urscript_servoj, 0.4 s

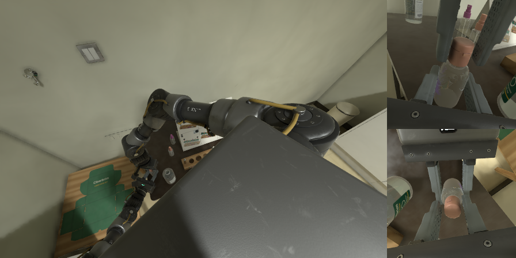R joints 72 -3 -129 71 -49 -6 -140, 464 -46 87, 0 0 -100, 79 62 0, 32. L joints 22 6 -76 41 8 32 -151, 467 -49 38, 46 -86 -22, -88 -47 0, 37. Torso joints 928. Base. Head -44 54. Camera 102 -51 863, 42 -41 -81, -70 -72 0
servoj([1.2532, -0.0525, -2.2465, 1.2393, -0.8562, -0.1035, -2.4454]) # right
rq_move(181) # right
servoj([0.3853, 0.1127, -1.3234, 0.7208, 0.1362, 0.5637, -2.6268]) # left
rq_move(170) # left
set_torso([0.928])
set_base([0.000, 0.000, 0.0000])
set_head([-0.7706, 0.9496])

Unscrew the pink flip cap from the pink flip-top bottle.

servoj([1.1878, -0.0085, -2.0914, 1.2125, -0.9619, -0.1883, -1.9697]) # right
servoj([0.3849, 0.1107, -1.3236, 0.7178, 0.1366, 0.5659, -2.6276]) # left
rq_move(192) # left
set_base([0.000, 0.000, 0.0001])
set_head([-0.7682, 0.9490])
